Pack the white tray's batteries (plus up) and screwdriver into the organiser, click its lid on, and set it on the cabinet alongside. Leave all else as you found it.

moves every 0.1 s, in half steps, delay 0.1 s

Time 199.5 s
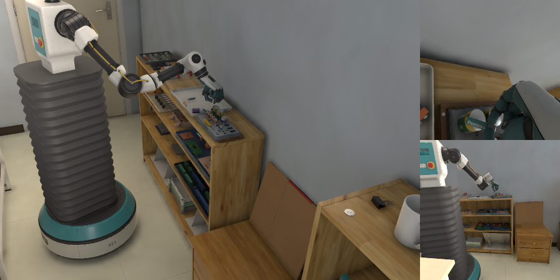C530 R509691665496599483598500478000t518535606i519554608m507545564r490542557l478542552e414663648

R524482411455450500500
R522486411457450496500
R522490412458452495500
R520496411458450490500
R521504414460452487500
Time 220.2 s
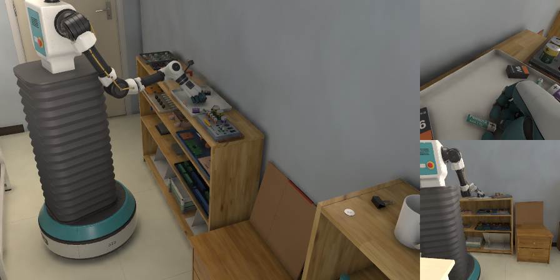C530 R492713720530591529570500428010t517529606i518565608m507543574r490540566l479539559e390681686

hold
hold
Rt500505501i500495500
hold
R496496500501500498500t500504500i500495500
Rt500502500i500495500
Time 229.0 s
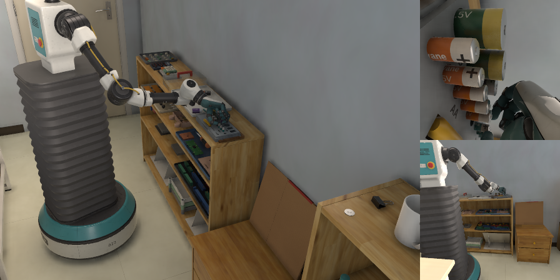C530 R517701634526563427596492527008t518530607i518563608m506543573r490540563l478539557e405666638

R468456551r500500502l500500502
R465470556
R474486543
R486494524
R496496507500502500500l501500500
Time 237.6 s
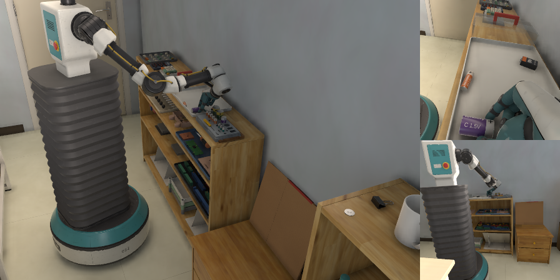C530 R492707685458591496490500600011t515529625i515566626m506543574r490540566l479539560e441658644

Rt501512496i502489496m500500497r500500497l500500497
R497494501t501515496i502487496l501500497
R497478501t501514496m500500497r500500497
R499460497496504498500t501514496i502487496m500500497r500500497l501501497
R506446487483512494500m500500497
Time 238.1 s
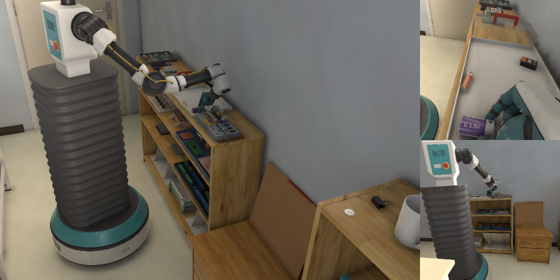C530 R492707685458591496490500600010t515529624i515565625m506543571r490540563l479539557e441658644

R514442476469522491500m500500497r500500497
R523442467458532486500m500500497r500500497l500500498
R528450462454536481500
R530458459452538476500m500500497r500501497l500500498
R530464457453538474500
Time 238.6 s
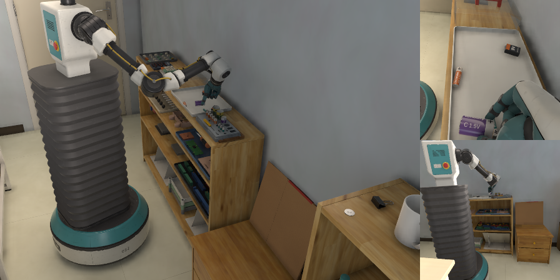C530 R497694679464591480510525596009t515529624i516565625m506543567r490540559l479540553e441656637

R530466454455538469500
R531468455457538465500m500501498r499501499l500501499
R530472454460534460500
R530476453463532457500
R532478449465530453500m500501499r500501499l500501499
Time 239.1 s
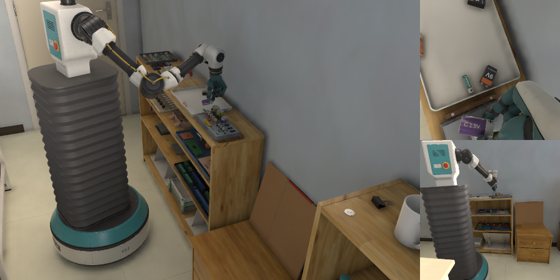C530 R506687667477587457548549573010t515530624i516565625m506544563r490542557l478541552e439658637

R535480448468528448500
R533486447470524445500
R531492446473520442500
R533498443477516439500
R534506441480510436500
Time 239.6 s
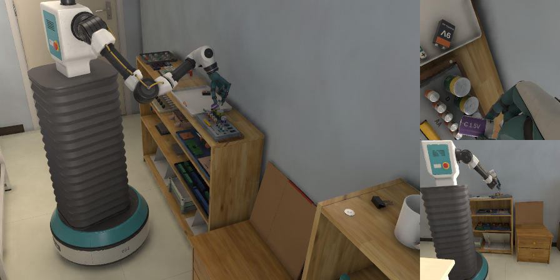C530 R515683654501579438581535547010t515530624i516565625m506545563r490542556l478542551e433663634

R532524445485504441500
R526540453488500449500
R515548470493498465500
R506544487
R501526498498498495500
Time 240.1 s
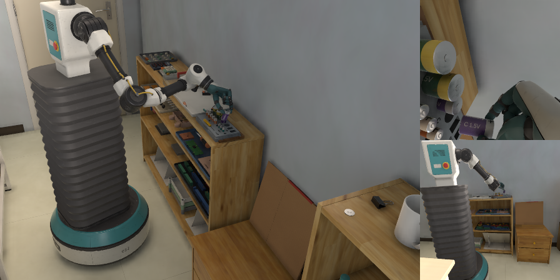C530 R523690641530564429591502540010t515530624i516565625m506545563r490542556l478542551e421667623

R499510502
hold
hold
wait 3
R501496503
hold
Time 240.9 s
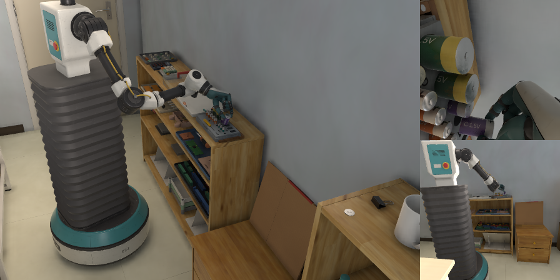C530 R524694641532563429591500541010t515530624i516565625m506545563r490542556l478542551e419669623

hold
hold
R498498499507496490500
R496498498513490482500
R496500496516486477500
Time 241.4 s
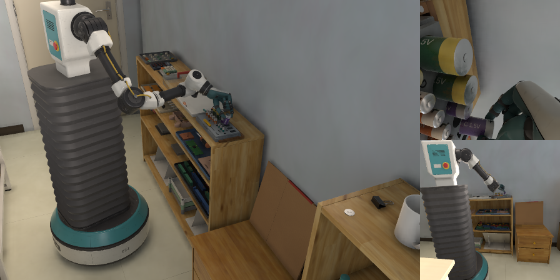C530 R524694641533563430591498542010t515530624i516565625m506545563r490542556l478542551e419669623

R496500496515486479500
R496504498512492486500
R496504503t502514496r500501500
R498506504
R499506502
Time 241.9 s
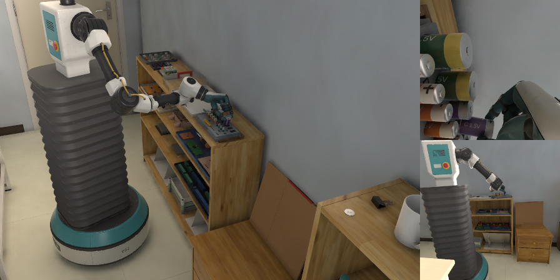C530 R524695640547565440586481548010t515530624i516565625m506545563r490542556l478542551e415664612

R501502498
R502500496498500499500
R499500502487500491500
R493504510474500485500
R491506513478500487500
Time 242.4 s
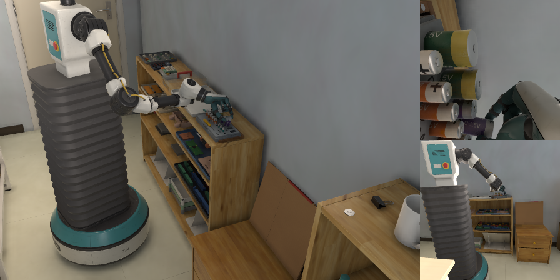C530 R525696640549562439585481548010t516530624i516565625m506545563r490543556l478542551e414666614

R495504511491498496500
R497504505507498504500
R496506504515500510500
R498506504515500510500
R498504504512500508500
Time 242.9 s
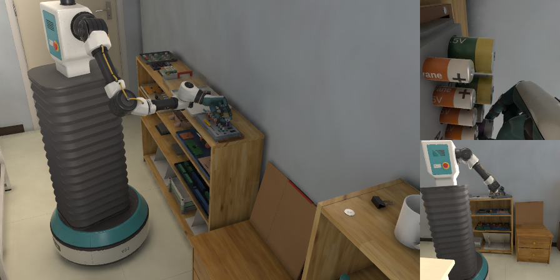C530 R523698642550558436585481550010t516529624i516565625m506545563r490543556l478542551e412669617

R498502504
R498498504504500502500
hold
R499496502
hold
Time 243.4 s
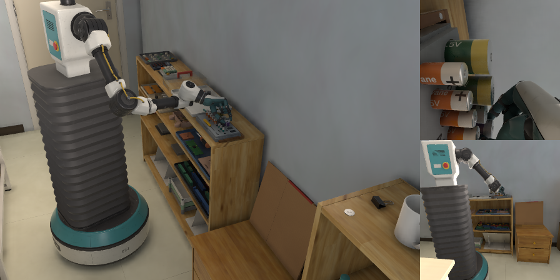C530 R523699642548563439585482549010t516529624i516565625m506545563r490543556l478542551e413668616

Rt500507498i500493498
Rt501500500i500499500
Rt500498500i500502500
Rt500496500i501504500
Rt499490500i500511500m500500502r500499502l500499501
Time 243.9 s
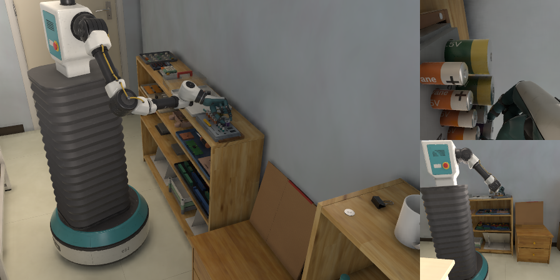C530 R523700642548563439585482549013t516528625i515566626m506545563r490543556l478542551e413668616

Rt499482500i500518500m500499506r500500504l501497503
Rt499486500i499514500r500499504l500499504
Ri500507500m500500506r500498506l500499503
Rm500500506r500498505l500501504
Rt500495500m500499505r500499504l501499505
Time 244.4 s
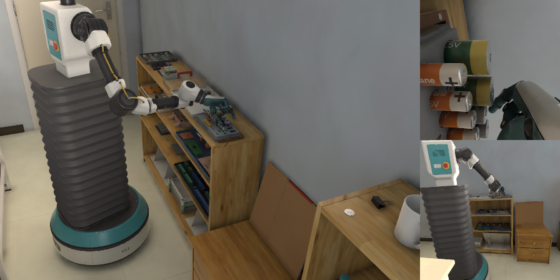C530 R523699642548563440585481549034t515514625i515583626m506544568r490542560l478540554e413668616

hold
Rt500495500r500500502
R496488500t500494500m500500501
R496470500
R487458513499498502500t499493500
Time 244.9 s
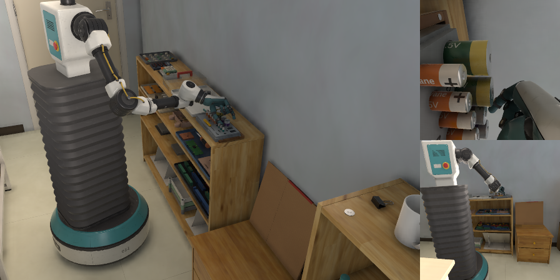C530 R523699642548563440585481549034t516514624i515583626m506543574r490540566l479539559e413668616

R467456539500496504500
R442468567506488510500t499500500
R423480591512478517500t500503500
R414488600515466523500
R412492604521458529500
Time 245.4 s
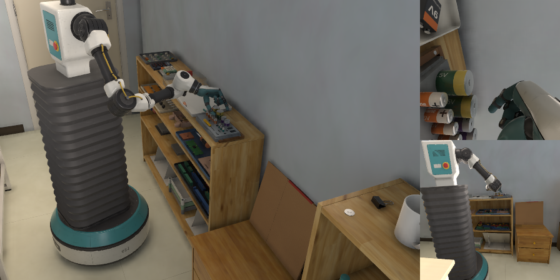C530 R514692653549568445582485555039t515508624i515583626m506543574r490540566l479539559e411668614

R418496596523452534500
R427498588525446539500
R436500578524446541500
R444502572521448542500
R453502563517452542500
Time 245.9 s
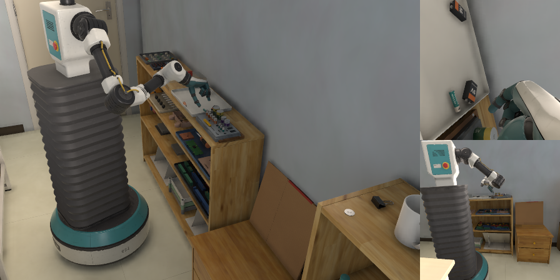C530 R495692676542588478558492581038t515510624i515583626m506543574r490540566l479539559e414657604

R461502556514456538500
R465502552512456539500
R467504553508456542500
R469504554507452544500
R468506555504450545500
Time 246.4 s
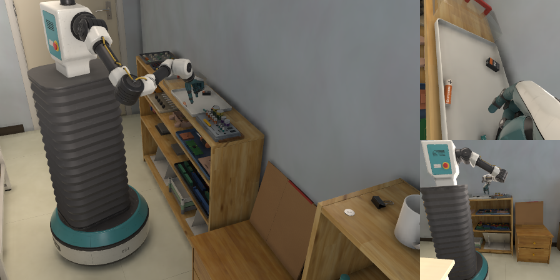C530 R484694690515599499526497597038t515510624i515583626m506543574r490540566l479539559e424649604

R466508555502450546500
R467510553498452544500
R473512545495458538500
R478514536492466530500
R485512521493478519500
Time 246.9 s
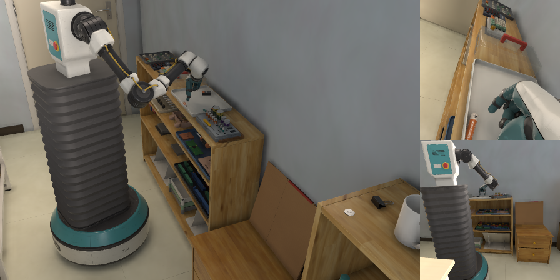C530 R476697702479598499488499599038t515510624i515583626m506543574r490540566l479539559e429666633

hold
hold
hold
hold
hold
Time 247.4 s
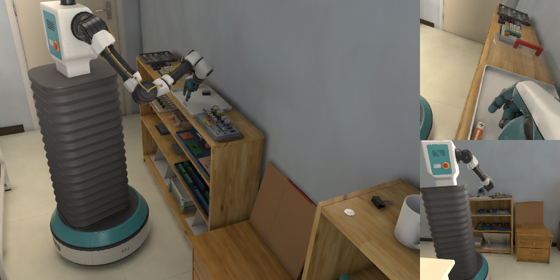C530 R474699705471596494478500598038t515510624i515583626m506543574r490540566l479539559e431668643

hold
R496498503
hold
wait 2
R496518498i500501500
R496538498
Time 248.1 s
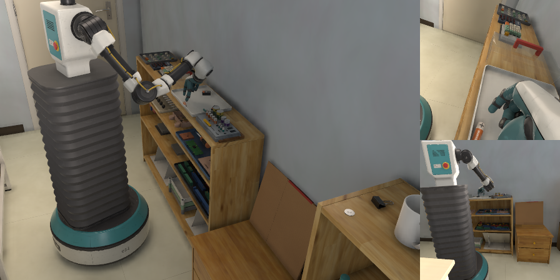C530 R474699705471596494478500598038t515510624i515583626m506543574r490540566l479539559e430669643

R496548498
R498540499
R497526501
R496510500500500500500
hold
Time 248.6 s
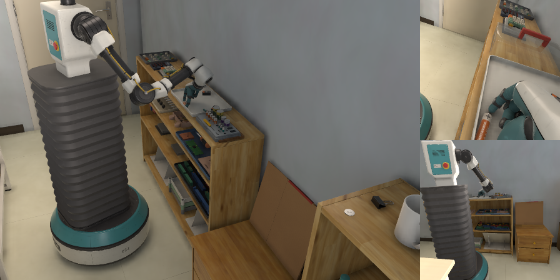C530 R473708704471596494478500598038t515511624i515583626m506543574r490540566l479539559e428671645

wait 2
Rt500505500i500496500
hold
Ri500496500
Rt500504500i500495500
Rt500504500
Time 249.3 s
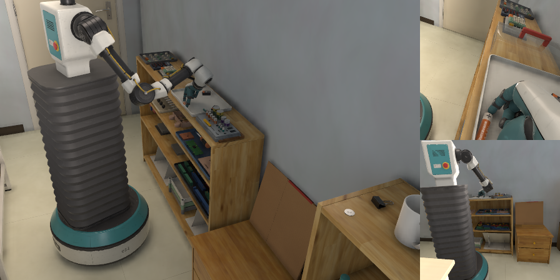C530 R473708704471596493478500598034t515512624i515580626m506543574r490540566l479539559e428671645

Rt500499500i500495500
Ri500495500
Ri500495500
Ri500494500
Rt500505500i500496499
Rt500509499i500493498m500500497r500500497l500500498
Rl501500497
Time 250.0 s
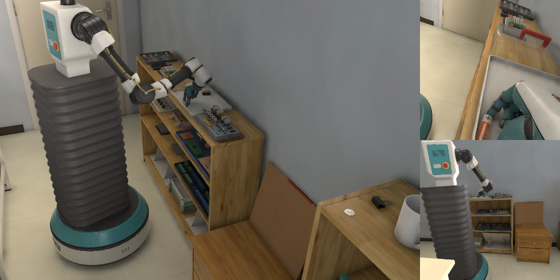C530 R473708705471596494478500598032t515512624i515574626m506543574r490540566l479539559e428671645

R498498499t500509499i500493499m500500497r500500497
R497496501i501493499m500500497r500500497l501501497
R497488501500502500500m500500497r500500497
R499474502500504500500
R501468498500516500500m500500497r500500497l500500498
